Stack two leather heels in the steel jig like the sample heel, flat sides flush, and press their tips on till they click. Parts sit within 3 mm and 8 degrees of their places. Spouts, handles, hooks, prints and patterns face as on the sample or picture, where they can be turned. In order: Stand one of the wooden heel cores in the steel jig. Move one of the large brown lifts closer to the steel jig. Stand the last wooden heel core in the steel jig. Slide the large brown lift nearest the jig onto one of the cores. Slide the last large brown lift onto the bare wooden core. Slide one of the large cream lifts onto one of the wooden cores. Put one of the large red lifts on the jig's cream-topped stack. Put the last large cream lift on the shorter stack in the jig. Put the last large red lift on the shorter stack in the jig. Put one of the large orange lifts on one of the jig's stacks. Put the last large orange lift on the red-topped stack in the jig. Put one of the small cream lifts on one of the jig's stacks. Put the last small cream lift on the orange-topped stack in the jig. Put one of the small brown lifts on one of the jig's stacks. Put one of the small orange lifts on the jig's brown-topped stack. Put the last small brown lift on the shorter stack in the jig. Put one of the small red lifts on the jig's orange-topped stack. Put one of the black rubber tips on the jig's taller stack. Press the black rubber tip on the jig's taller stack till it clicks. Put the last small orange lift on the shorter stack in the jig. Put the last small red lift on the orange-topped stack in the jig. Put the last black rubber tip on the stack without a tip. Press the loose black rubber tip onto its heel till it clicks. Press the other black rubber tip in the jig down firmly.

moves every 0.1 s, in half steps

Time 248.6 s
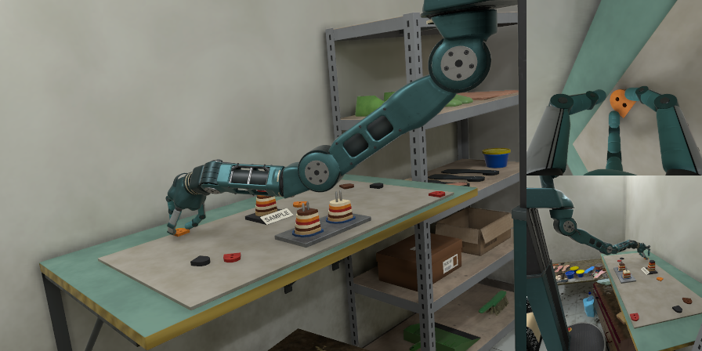C511 R433587581459580544555560442036t500477651i524514652m476514652e527548520

R502450499e502464499
R502454499e502462499
R500460500e500460500
R501464502e500460500
R500474500e500460500
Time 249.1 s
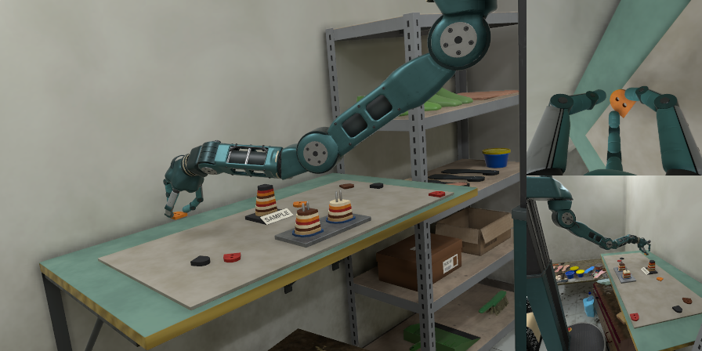C511 R433575581459580544555560442036t500477651i524514652m476514652e527538520

hold
R500500500
hold
hold
hold
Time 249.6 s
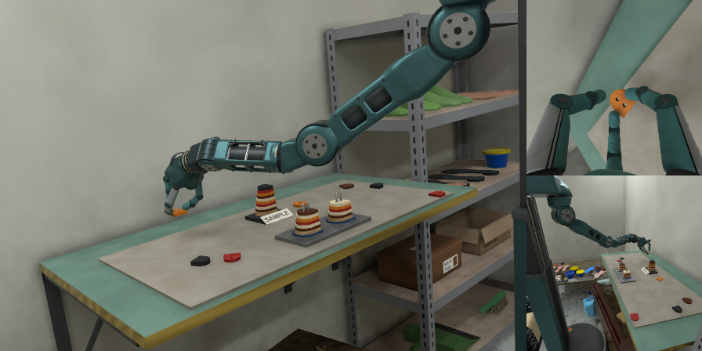C511 R433574581459580544555560442036t500477651i524514652m476514652e527535520

hold
hold
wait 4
R502482499503502507500
R503460497507506515500
R510436493510524522500
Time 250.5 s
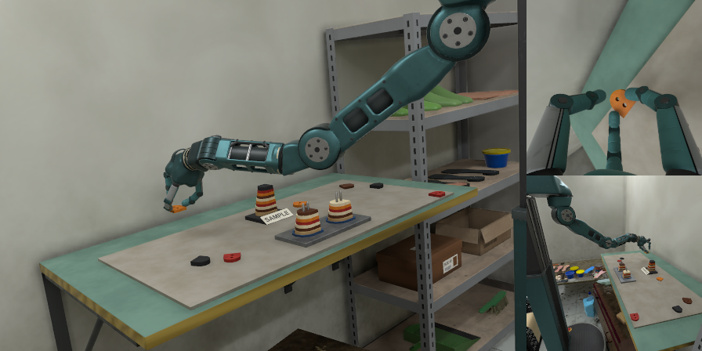C511 R433570581456577546551564442036t500477651i524514652m476514652e529537519

R516418491509546531500
R520424487507562541500
R524438485501570548500
R525454487497570552500
R526462489493568558500
